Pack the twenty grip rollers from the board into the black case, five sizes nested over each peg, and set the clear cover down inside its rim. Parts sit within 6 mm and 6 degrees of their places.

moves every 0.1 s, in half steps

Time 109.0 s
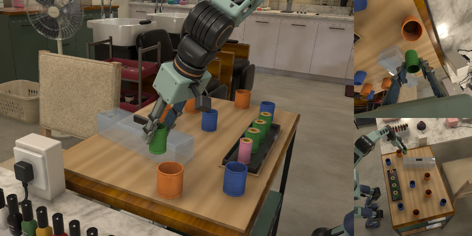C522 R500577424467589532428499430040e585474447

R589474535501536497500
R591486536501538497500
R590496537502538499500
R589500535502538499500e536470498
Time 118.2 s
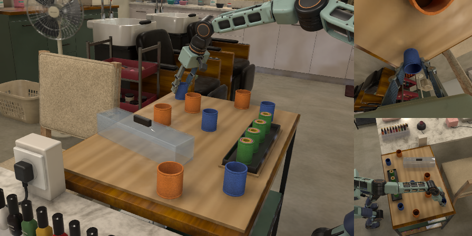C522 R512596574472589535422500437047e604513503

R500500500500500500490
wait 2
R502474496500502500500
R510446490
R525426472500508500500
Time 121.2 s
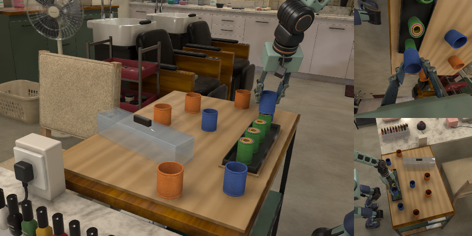C522 R578577495499589545400500498047e634447448

hold
hold
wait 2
R497504499
R496508498
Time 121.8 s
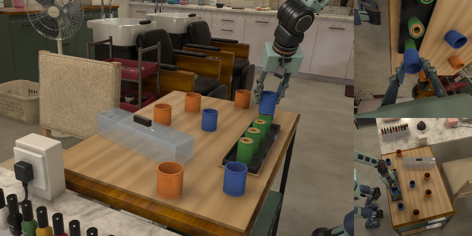C522 R577577495499589545400500498047e634447448

R497508499
R500508500
R500512500
R500516500
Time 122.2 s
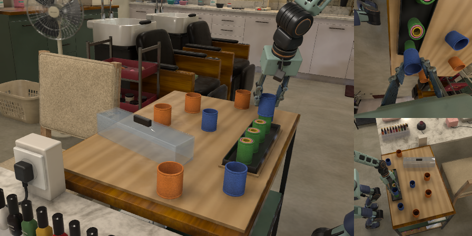C522 R577579495499589545400500498047e632448450

R500526500
R500536500
R500544500
R500546500
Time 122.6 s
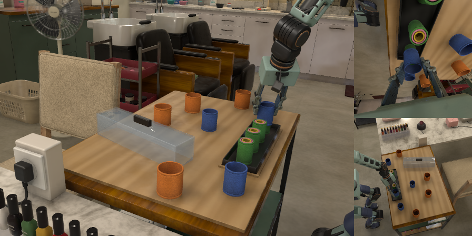C522 R577588495500589545400500498047e628451456

R500538500
R500530500
R500518500
R500512500
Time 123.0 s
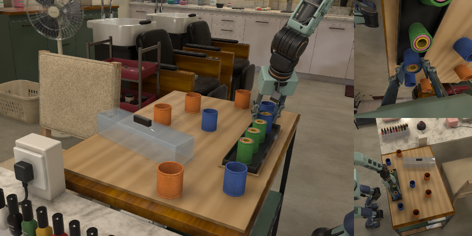C522 R577594495499589545400500498047e623455462

R500506500
hold
hold
R500500500500500500513
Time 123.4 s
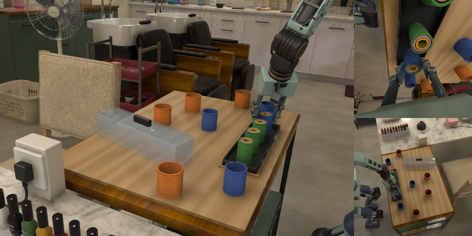C522 R577594495499589545400500498047e622455462

hold
hold
hold
R500496500
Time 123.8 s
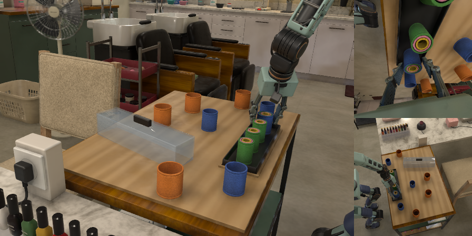C522 R577594495499589545400500498060e622455462

R500476500
R504454507
R512442533
R519448563500498500500
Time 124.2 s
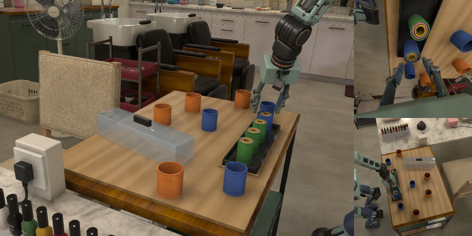C522 R579584500499589545400500498060e628451456

R527466584500496500500e541490500
R531486591500494500504
R528498583500494500500
R522500568
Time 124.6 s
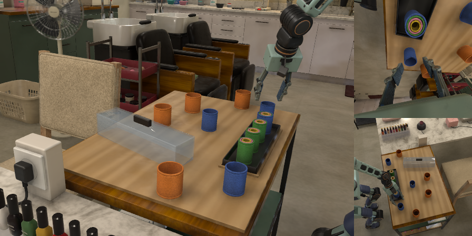C522 R585581518497589545400500494064e635450458

R516502548502498499500
R509504532
R504506516
R503508505
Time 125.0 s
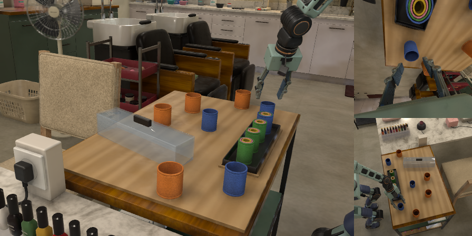C522 R587583524497589545400500493064e636452462

R501504502
hold
hold
hold
hold
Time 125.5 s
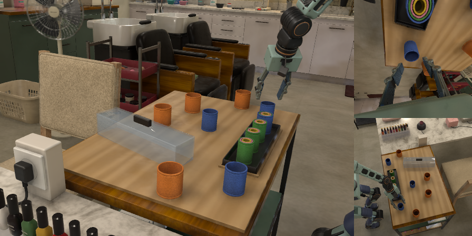C522 R587583524497589545400500494064e636452462

R498516501
R498534501
R498546501
R498546501e485522538
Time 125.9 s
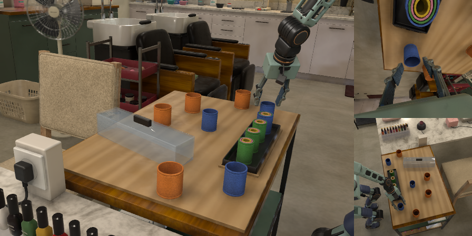C522 R586590525497589545400500494065e632454467

R500536500
R500526500500500500460
R499514498500498500460
R500506500500500500460
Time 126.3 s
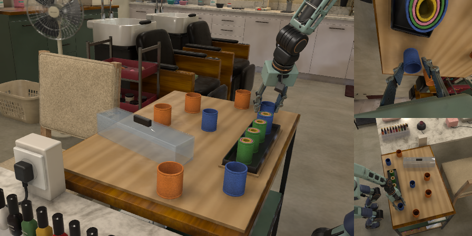C522 R586595525497589545400500493052e630458472

R502502499500500500460
R500500500500500500460
R500500500500500500490
R500500500500500500490
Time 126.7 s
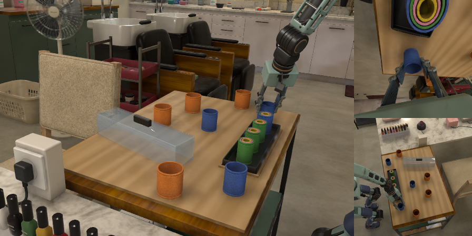C522 R586595525497589545400500493047e630458472

R500500500500500500490
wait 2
R499476498
R498448492
R492426477
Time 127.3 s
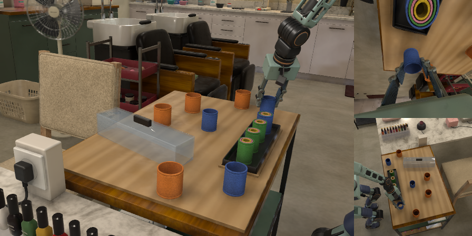C522 R586588523497589545400500493047e632455467

R485422461
R477432439
R472450422
R466472411
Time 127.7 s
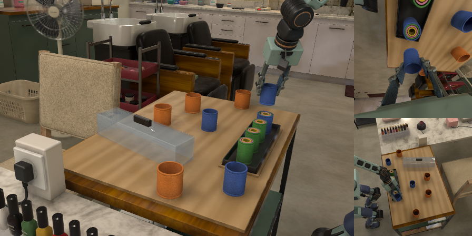C522 R581574509497589546400500493047e636448451

R465488405
R464498403
R465502405e489498488
R467504418
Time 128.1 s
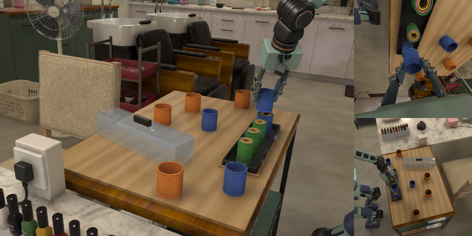C522 R573573489497589546400500493047e634446444

R472506431498500501500
R479510450
R488510470
R494512485
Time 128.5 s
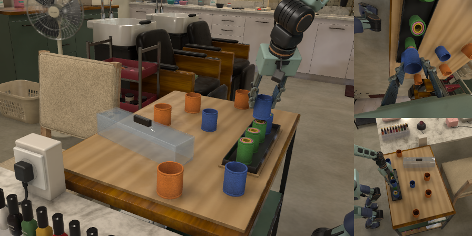C522 R569575479497589545400500493047e631447445

R497512495
hold
hold
hold
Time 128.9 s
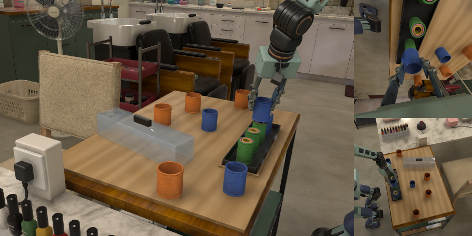C522 R569577479497589545400500493047e630448446

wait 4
R500502500
R499506498
R499508498
R500508500
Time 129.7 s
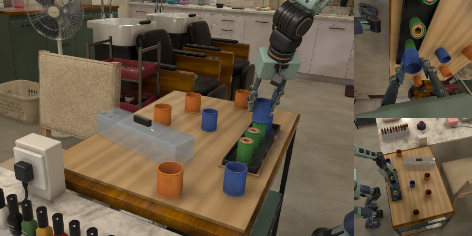C522 R569578479497589545400500493047e629448447

R500512500
R500516500
R500526500
R500536500
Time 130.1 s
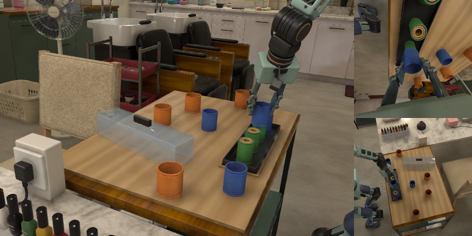C522 R569581479497589545400500493047e626450450

R499544498
R500546500
R500538500e471522530
R500530500
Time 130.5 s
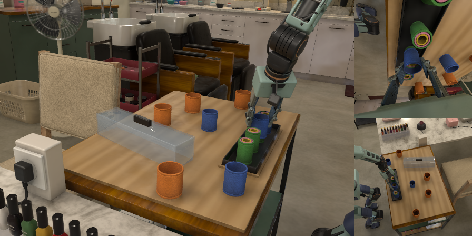C522 R569591479497589545400500493047e618454457

R502520499
R499512498
hold
R500502500
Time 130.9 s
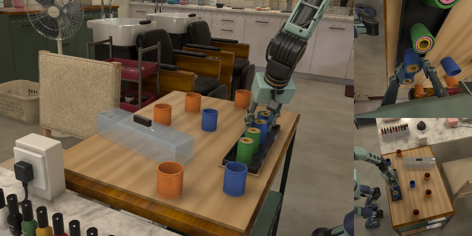C522 R569594478497589545400500493047e616456459

hold
hold
hold
R501500502500500500513
hold
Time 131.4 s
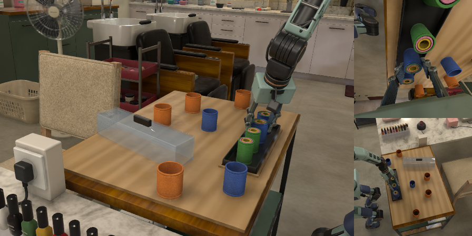C522 R569594478497589545400500493054e616456459

R500500500
hold
R500486500
R500462500
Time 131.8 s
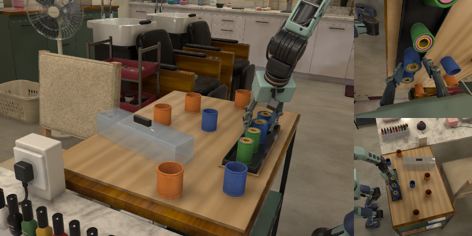C522 R569592479497589545400500493061e617455458

R500446500
R497442499
R486456508
R468480520
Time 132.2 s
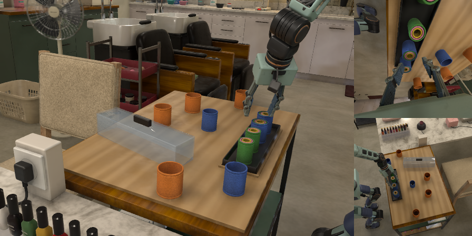C522 R567581479497589545400500493061e625450450

R445496533e474520540
R426500544e462530554
R417500552500500500503e455536555
R412500552e452540550
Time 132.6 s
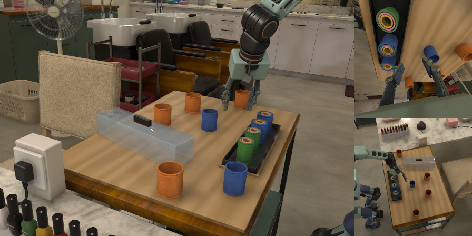C522 R551581489498590544400501494064e618456461

R416500550503498501504e456540544
R426502544
R442502535
R461504524
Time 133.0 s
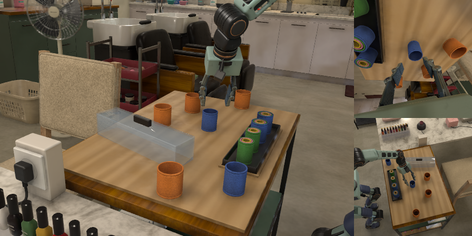C522 R537582498498589545400501493065e609464469

R477504513
R489508504
R495506503
hold
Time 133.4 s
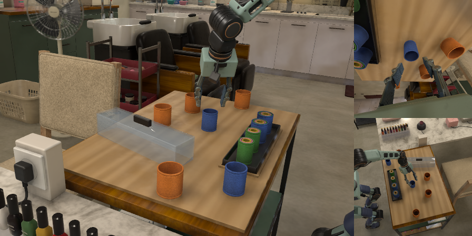C522 R534583499497589545400500493065e607466470

hold
hold
hold
hold
R502518499
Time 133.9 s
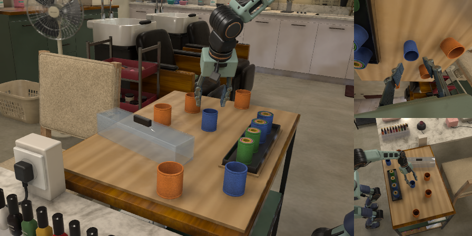C522 R534583499497589546400500493065e607466470

R501534497
R499546498
R497546499
R500540500e486520515
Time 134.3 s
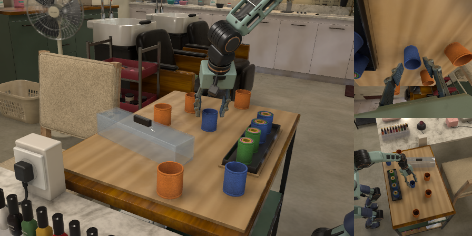C522 R534593499497589546400501493065e602470471

R500526500498500501460
R500514500498500501460
R500506500500500500460
R500502500500500500460
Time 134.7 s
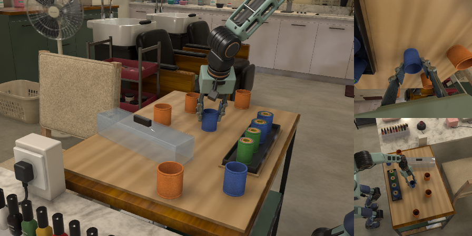C522 R535596499497589545400500493048e601472473

R500500500500500500490
R500500500500500500490
R500500500500500500490
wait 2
R502478499
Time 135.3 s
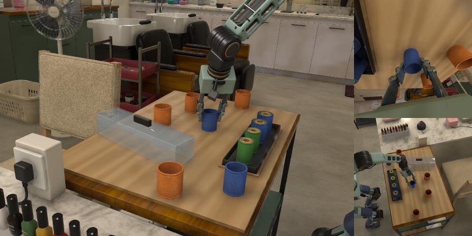C522 R535596499497589545400500493047e601472473

R506452494
R512428481
R523420468
R534428451e548450459
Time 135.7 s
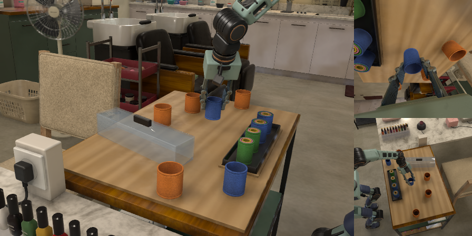C522 R537582495496589545400500493047e609464467

R547446437e546454456
R554470428e540460452
R559486421e533466449
R559498421e528472452
